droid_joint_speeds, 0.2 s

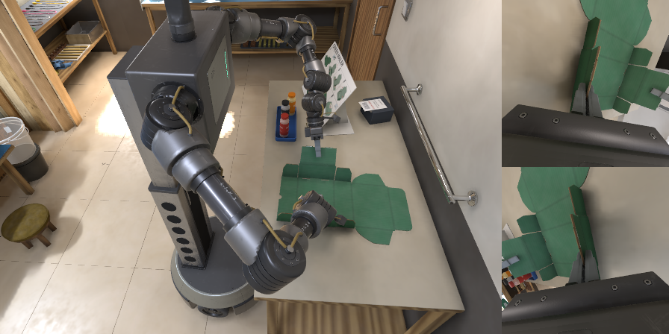R joints 64 42 -101 108 -37 -20 143, 457 -146 896, 18 46 -87, 0 -88 -47, 2. L joints 68 43 -106 109 -33 -19 143, 455 158 897, 18 -46 -87, 0 -88 47, 2. Torso joints 876. Base. Camera 368 -776 1821, -14 66 -74, 99 15 -5

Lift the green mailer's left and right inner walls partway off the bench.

[0.18, -0.49, -0.09, 0.00, -0.44, -0.36, 0.58, 1.00, 0.14, -0.45, -0.02, 0.00, -0.43, -0.31, 0.52, 1.00, -0.005, 0.000, 0.000, 0.00]
